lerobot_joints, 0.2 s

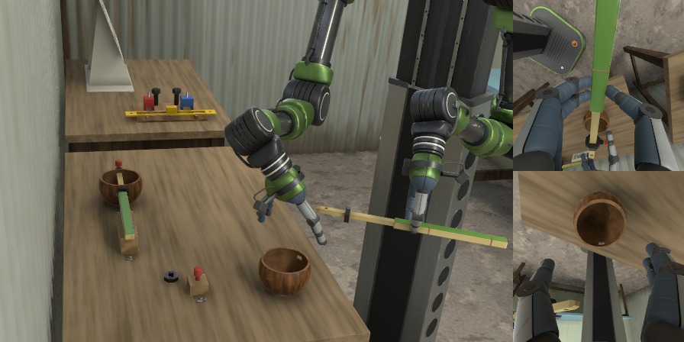R joints -21 22 80 45 -103 123, 484 26 162, -34 -3 -94, 8 -100 0, 126, tips 0 -75 145, 12 74 146, -12 74 147. L joints -8 -24 141 -24 -84 -146, 346 230 210, 0 0 -100, 87 50 0, 15, tips 0 17 144, 12 -16 146, -12 -16 146. Torso joints 729. Base. Camera 1388 733 798, -68 -61 -41, -69 72 7
{"right_j1.pos": -20.6, "right_j2.pos": 21.8, "right_j3.pos": 80.4, "right_j4.pos": 45.1, "right_j5.pos": -103.2, "right_j6.pos": 123.5, "right_grip.pos": 100, "right_thumb_x.pos": 0.0, "right_thumb_y.pos": -74.8, "right_thumb_z.pos": 145.2, "right_index_x.pos": 11.5, "right_index_y.pos": 74.1, "right_index_z.pos": 146.4, "right_middle_x.pos": -11.5, "right_middle_y.pos": 73.5, "right_middle_z.pos": 146.5, "left_j1.pos": -8.0, "left_j2.pos": -23.9, "left_j3.pos": 140.8, "left_j4.pos": -23.6, "left_j5.pos": -83.9, "left_j6.pos": -146.4, "left_grip.pos": 12, "left_thumb_x.pos": 0.0, "left_thumb_y.pos": 16.5, "left_thumb_z.pos": 143.9, "left_index_x.pos": 11.5, "left_index_y.pos": -15.8, "left_index_z.pos": 145.6, "left_middle_x.pos": -11.5, "left_middle_y.pos": -15.8, "left_middle_z.pos": 145.6, "t1.pos": 729.3, "forward.pos": 0.0, "left.pos": 0.0, "turn_left.pos": 0.0}

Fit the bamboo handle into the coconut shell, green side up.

{"right_j1.pos": -20.5, "right_j2.pos": 21.8, "right_j3.pos": 79.8, "right_j4.pos": 44.9, "right_j5.pos": -102.8, "right_j6.pos": 122.9, "right_grip.pos": 100, "right_thumb_x.pos": 0.0, "right_thumb_y.pos": -75.1, "right_thumb_z.pos": 145.1, "right_index_x.pos": 11.5, "right_index_y.pos": 73.6, "right_index_z.pos": 146.2, "right_middle_x.pos": -11.5, "right_middle_y.pos": 73.8, "right_middle_z.pos": 146.4, "left_j1.pos": -8.0, "left_j2.pos": -23.9, "left_j3.pos": 140.8, "left_j4.pos": -23.6, "left_j5.pos": -83.9, "left_j6.pos": -146.5, "left_grip.pos": 1, "left_thumb_x.pos": 0.0, "left_thumb_y.pos": -11.9, "left_thumb_z.pos": 129.5, "left_index_x.pos": 11.5, "left_index_y.pos": 11.6, "left_index_z.pos": 131.1, "left_middle_x.pos": -11.5, "left_middle_y.pos": 11.8, "left_middle_z.pos": 130.9, "t1.pos": 729.3, "forward.pos": 0.0, "left.pos": 0.0, "turn_left.pos": 0.0}
